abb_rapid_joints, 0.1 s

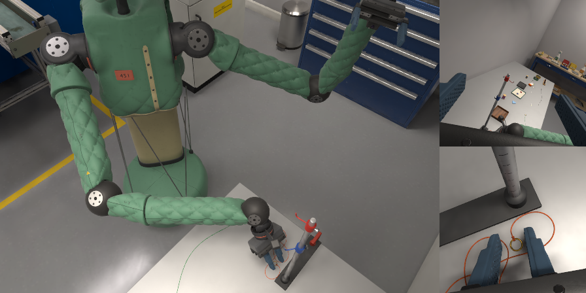R joints 64 -5 -74 74 -147 74 48, 852 361 836, 52 26 -81, 44 -90 0, 29. L joints 31 59 42 112 -81 83 3, 537 652 1438, 85 -52 -7, -50 -85 17, 110. Torso joints 632. Camera 1182 109 1925, -61 12 -79, 21 98 -1
T_ROB_R: MoveAbsJ [63.8,-4.7,-73.8,74.1,-147.0,73.8,48.4], vmax, fine, tool0;
T_ROB_R: g_MoveTo 28.6;
T_ROB_L: MoveAbsJ [31.0,59.1,42.0,112.1,-80.9,83.0,3.0], vmax, fine, tool0;
T_ROB_L: g_MoveTo 110.0;
Set_torso [632.2];

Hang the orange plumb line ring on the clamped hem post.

T_ROB_R: MoveAbsJ [63.8,-4.7,-73.8,74.1,-147.0,73.7,48.4], vmax, fine, tool0;
T_ROB_R: g_MoveTo 25.7;
